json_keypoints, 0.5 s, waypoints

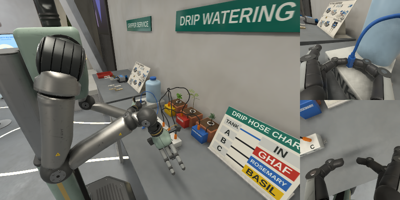R 398 -332 937, 43 -14 -89, -29 -96 0, 28, tips 0 -23 129, 23 103 129, 0 22 131, -23 101 131. L 534 359 852, 68 73 -8, 73 -67 16, 10, tips 0 16 128, 23 -78 145, 0 -12 130, -23 -88 141. Base. Camera 115 -714 1452, 38 80 -46, 90 -44 -3
{"right": {"points": [346.4, -315.4, 1044.2, 405.1, -308.6, 937.1, 391.1, -354.5, 937.2], "thumb": [0.0, -23.4, 128.8], "index": [23.0, 102.6, 128.9], "middle": [0.0, 22.3, 130.7], "ring": [-23.0, 100.7, 130.9]}, "left": {"points": [452.6, 271.6, 861.2, 545.4, 348.8, 853.8, 523.5, 368.8, 849.2], "thumb": [0.0, 15.8, 127.8], "index": [23.0, -77.6, 145.4], "middle": [0.0, -11.9, 129.6], "ring": [-23.0, -87.5, 140.9]}, "base": [0.0, 0.0, 0.000]}

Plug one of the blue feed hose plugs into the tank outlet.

{"right": {"points": [347.3, -315.0, 1044.4, 406.0, -308.3, 937.2, 391.9, -354.3, 937.5], "thumb": [0.0, -24.0, 128.8], "index": [23.0, 102.5, 128.8], "middle": [0.0, 22.2, 130.8], "ring": [-23.0, 103.7, 127.9]}, "left": {"points": [452.7, 270.7, 861.8, 546.1, 347.3, 854.3, 523.0, 368.4, 849.4], "thumb": [0.0, 16.9, 127.8], "index": [23.0, -78.1, 144.6], "middle": [0.0, -12.7, 129.0], "ring": [-23.0, -88.1, 140.6]}, "base": [0.1, 0.1, 0.000]}
